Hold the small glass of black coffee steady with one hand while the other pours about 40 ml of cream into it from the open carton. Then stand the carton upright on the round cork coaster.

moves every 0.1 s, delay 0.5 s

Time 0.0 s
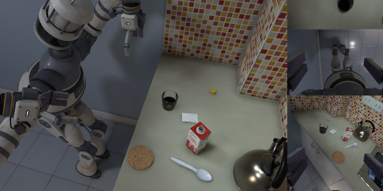C549 R445628348582550528548469418120e375657305 L488629428500600500473500404120e473599487

hold
R503501500 L501501499500500499500
R509502499501500500496 L502502498500500498500
R520506498502499500500 L503504496499499495500
R532509497503499500495 L505508493499498492496
R542512497504499501500 L508511490499498489500
R549515496505499501497 L510515487498498486500
R553517496505499500500 L512518486498498485500e501501500
R553519496505500499497 L512520486498497486496e507505498
R554520495505500500500 L513522485497497486500e512510496
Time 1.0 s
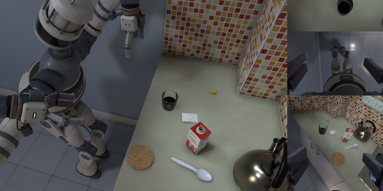C549 R451629347582549530548470418114e375657305 L489630426505600499474500403118e473599488

R553520495504500500497 L513523485497497485500e512511495
R553522496504500500500 L513526486497498485500e510509494
R552522497504500499500 L513526486497498485496e511509492
R552523497505499500497 L513527486497498486500e511510491
R552525497505499500494 L513529487497498486500e509509489
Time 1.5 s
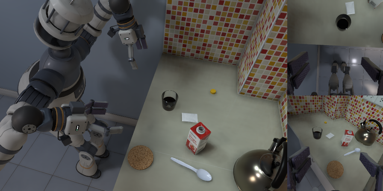C549 R477638346580548536551479416107e380651304 L495639420529596498479504402112e473599487

R551527497505500500500 L513530488497498486500e505506488
R550528498505500500496 L513529489496498485496e504505486
R548531499505500500500 L513531491496498485500
R546533500505499500497 L512530493496498486500
R539534501505499501500 L510528495497498487500
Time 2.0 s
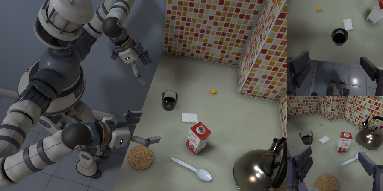C549 R504649344578547542553486416099e395642303 L502653412552585495484504401108e479604483

R530531502505500501500 L508523497497499489500
R519524503504500500500e519507506 L506516499498499492500
R510516503503500500500 L504511500499500496500
R504508501 L502505500500500498500
hold
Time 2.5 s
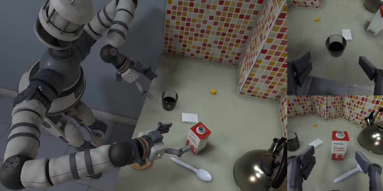C549 R528665344576544548555495417091e416642306 L508668407573568493489501401104e481607475

R501501500 L500500500
hold
hold
R503502502 L503504500
R507505505 L508508500e506508500
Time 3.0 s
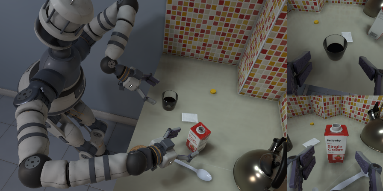C549 R536674345575542551556500417091e425646309 L510675407579560492490500401104e482609469

R514510509e515499507 L516514499e510513499
R520514513 L523519498
R524514515 L528520497
R524514515 L528519497
R521508514 L525513498
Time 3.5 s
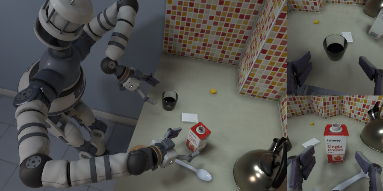C549 R536675346575542550556500417091e426646309 L511676407579560492490500401104e482610469

R517506511500500500479 L521509499499500500479
R512503508 L515505499
R507502505 L509503499
R503500502 L504500499
hold
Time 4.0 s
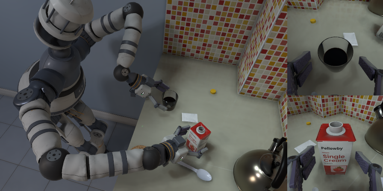C549 R547681352575542551556500417091e436648314 L524685405579561492490500400104e487617468

hold
R500500500500500500482 L500500500500500500483
hold
hold
hold
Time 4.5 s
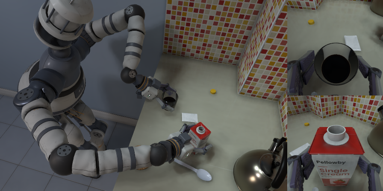C549 R552682355575542551556500417080e442649318 L529687405579560492490500400083e489619468

hold
R500500500500500500497 L500500500500500500496
hold
hold
R500495501
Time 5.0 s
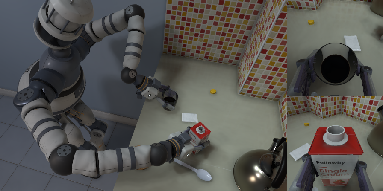C549 R552682355575542551556500417055e442649318 L529687405579560492490500400069e489619468

R500488503500499500500
R500479509498496498500
R500473516495493496500
R500474523491491493500
R499479527488491491500
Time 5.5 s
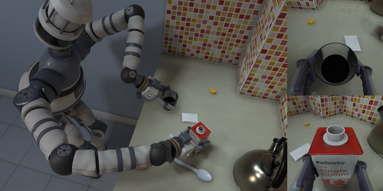C549 R552682355575542551556500417054e442649318 L529687405579560492490500400069e489619468

R499485529487491490500
R499488530488490489500
R498491529488490488500
R498494529488491488500
R497496528488491488500
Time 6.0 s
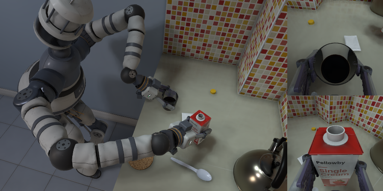C549 R552672363573542554564489424054e443644320 L529687405579560492490500400069e489619468

R497498527489491488500
R496499526489491488500
R496500524489492487500
R496501522489492487500
R495503520489492487500e504509501
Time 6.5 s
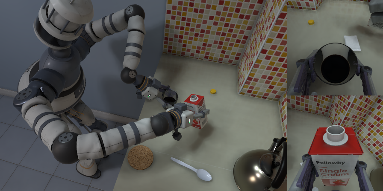C549 R551667378572540557570459441054e445640323 L529687405579560492490500400069e489619468

R494504518489492487500e502511499
R494506514490493486500
R494504511491494487500
R494506508492495489500
R495504505494496492500
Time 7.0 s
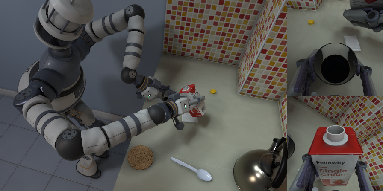C549 R549667391572536560565434462054e448640325 L529687405579560492490500400069e489619468

R497503502496498495500
R499501501
hold
R500501500500500500500
hold
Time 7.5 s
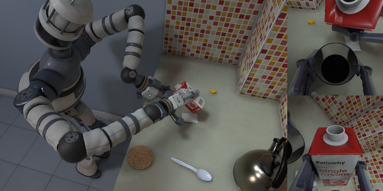C549 R546670397572530562551416481054e448643325 L529687405579560492490500400069e489619468

hold
R501498500496499495500
R502497500493498490500
R503497500491497488500
R502498500492497488500
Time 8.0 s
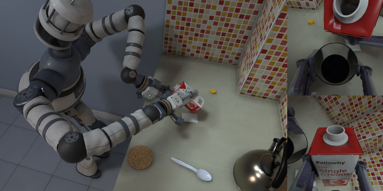C549 R546670397573529562548414484054e448643325 L529687405579560492490500400069e489619468

R502503500492497488500
R501507500492497488500
R501504501491498488500e502503500
R501499501491498489500e501500501
R501496501493499491500
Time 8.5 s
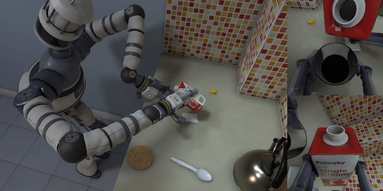C549 R547669397574526562537407494054e448643325 L529687405579560492490500400069e489619468

R500498501495499494500
hold
hold
hold
R500499500499500498500
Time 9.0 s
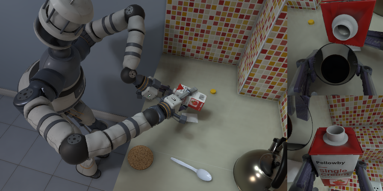C549 R547671398576519562517402509054e449646325 L529687405579560492490500400069e489619468

R500498500498499497500
R500498501498499497500
R500498500498499497500
hold
hold
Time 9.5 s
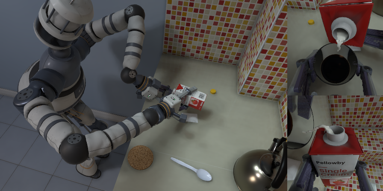C549 R547670398576518562513402512054e449646325 L529687405579560492490500400069e489619468

hold
hold
R500499500499500499500
R500498500499500498500
R500498501499500498500
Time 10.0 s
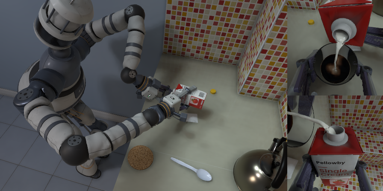C549 R547669398576516563508402515054e449647325 L529687405579560492490500400069e489619468

R500499501499500498500
hold
hold
hold
hold
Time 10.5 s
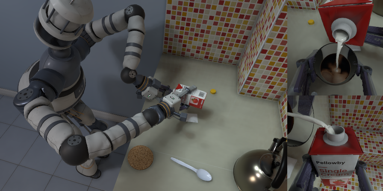C549 R547669398577516562507402516054e449647325 L529687405579560492490500400069e489619468

hold
hold
hold
hold
hold
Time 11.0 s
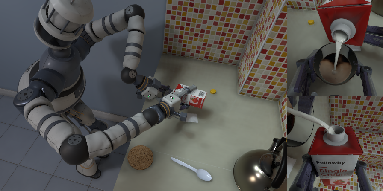C549 R547669398577515562505402517054e449647325 L529687405579560492490500400069e489619468

hold
hold
hold
hold
hold
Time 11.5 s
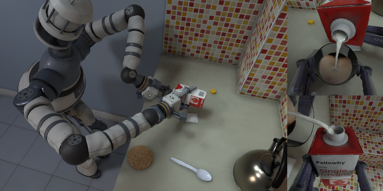C549 R547669398577515562505402517054e449647325 L529687405579560492490500400069e489619468

hold
hold
hold
hold
hold
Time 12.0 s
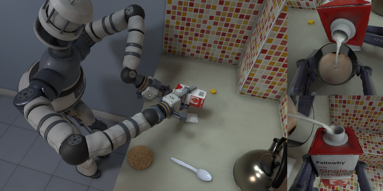C549 R547669398577515562505402517054e449647325 L529687405579560492490500400069e489619468

hold
hold
hold
R500499500501500502500
R500498500503501506500
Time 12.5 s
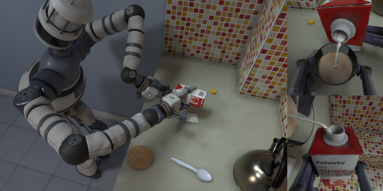C549 R547669398577515562505402517054e449647325 L529687405579560492490500400069e489619468

R500496499506502509500
R500497499506502508500e499497499
R500499499
hold
hold
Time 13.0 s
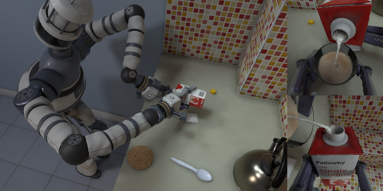C549 R547669398576516562508402516054e449647325 L529687405579560492490500400069e489619468

hold
hold
hold
hold
hold
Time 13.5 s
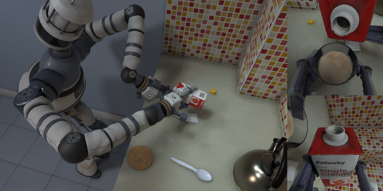C549 R547668398576519562516402510054e449644325 L529687405579560492490500400069e489619468

hold
hold
R500499499502500502500
R501498497504501505500
R502497493507502509500
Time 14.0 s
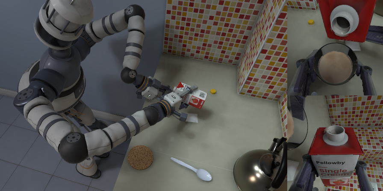C549 R547668398576519562516402510054e449644325 L529687405579560492490500400069e489619468

R503495491510503513500
R504495489511503516500e498493500
R504493490511503516500e499493501
R503492490511504516500e499493501
R501492490511504515500e498492500
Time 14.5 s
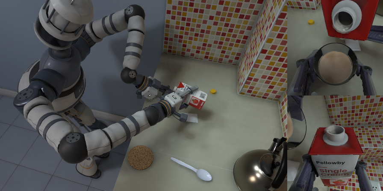C549 R548668397576520562521402506054e448644325 L529687405579560492490500400069e489619468

R500491489511504515500
R498491489511503515500
R496490488511504516500
R494491487511504516500
R492491486511503515500
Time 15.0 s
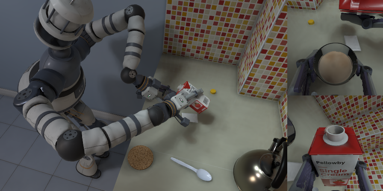C549 R549664392573528562547413485054e448641325 L529687405579560492490500400069e489619468

R489492484511503515500
R485492482511503515500
R482492481511503515500
R478494478511503516500
R473496475511503516500
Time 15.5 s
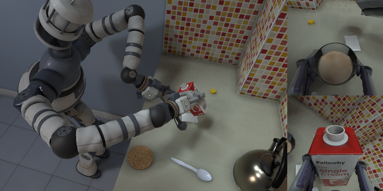C549 R547660386568535564567434466054e446636325 L529687405579560492490500400069e489619468

R467498472511503515500
R463501469511503515500
R459505467510503514500
R457508466509502513500
R456513466507501511500
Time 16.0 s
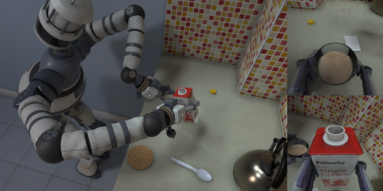C549 R538656375561540568579463451054e439632320 L529687405579560492490500400069e489619468

R456518467505501509500
R459523470
R462528472
R471530479500499500500
R480529486
